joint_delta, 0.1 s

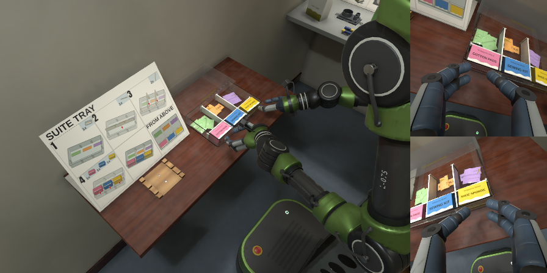R joints -21 -33 110 64 -22 57, 407 -97 68, 77 1 -64, -16 -97 -20, 26, tips 0 -22 146, 12 21 146, -12 21 146. L joints -19 -33 110 65 -24 56, 406 102 68, 77 0 -64, 17 -97 20, 26, tips 0 22 145, 12 -21 147, -12 -21 147. Torso joints 751. Base. Camera 56 664 895, 40 -47 -79, -74 -67 2

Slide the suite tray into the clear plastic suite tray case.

R494513457580524426501t500500500i500501500m500501500 L496515456574520429501t500500500i500499500m500499500 B500500500
